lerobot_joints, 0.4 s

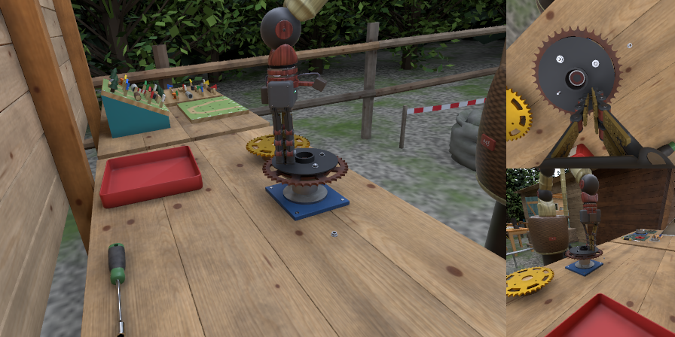R joints -11 43 27 64 0 46 19, 727 139 129, 0 0 -100, 15 99 0, 7. Torso joints 393. Base. Camera 711 877 435, 12 -90 -41, -99 -9 -8
{"j1.pos": -11.1, "j2.pos": 42.7, "j3.pos": 26.9, "j4.pos": 64.3, "j5.pos": 0.4, "j6.pos": 45.7, "j7.pos": 19.2, "grip.pos": 5, "t1.pos": 393.3, "forward.pos": 0.0, "left.pos": 0.0, "turn_left.pos": 0.0}

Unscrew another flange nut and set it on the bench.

{"j1.pos": -11.1, "j2.pos": 42.9, "j3.pos": 26.8, "j4.pos": 64.0, "j5.pos": 0.1, "j6.pos": 45.8, "j7.pos": -31.2, "grip.pos": 14, "t1.pos": 393.3, "forward.pos": -0.1, "left.pos": 0.2, "turn_left.pos": 0.0}
